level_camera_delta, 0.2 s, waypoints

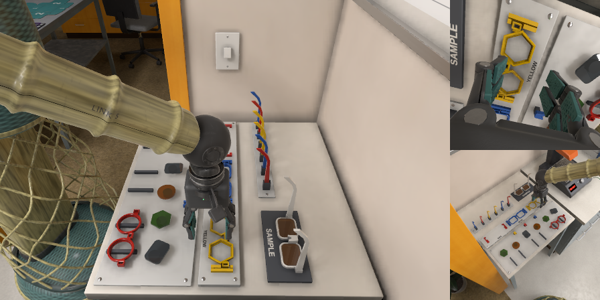R -33 540 398, 0 100 0, -100 0 1, 65. Base. Camera 592, 0 64 77, 100 0 0

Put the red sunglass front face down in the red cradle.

R360490500500501500506 B500500500
